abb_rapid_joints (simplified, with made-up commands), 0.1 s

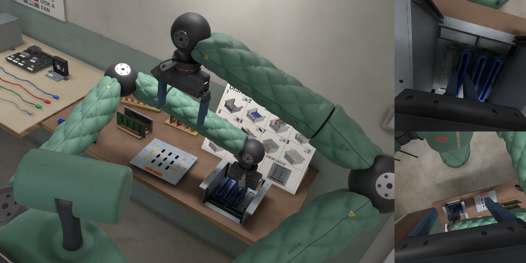R joints 132 29 -75 112 -41 105 -85, 425 -1 484, 0 0 -100, 0 100 0, 110. L joints 108 15 -108 100 105 -74 83, 707 -122 23, 0 0 -100, -5 100 0, 14. Torso joints 504. Base. Camera -243 -410 1034, 70 37 -61, 55 -82 13
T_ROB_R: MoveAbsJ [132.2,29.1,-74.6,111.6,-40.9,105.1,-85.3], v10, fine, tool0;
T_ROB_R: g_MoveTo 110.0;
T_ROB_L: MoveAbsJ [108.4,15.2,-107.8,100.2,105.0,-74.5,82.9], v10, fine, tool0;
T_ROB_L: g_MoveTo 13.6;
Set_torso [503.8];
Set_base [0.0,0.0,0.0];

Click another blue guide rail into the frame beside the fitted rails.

T_ROB_L: g_MoveTo 28.6;
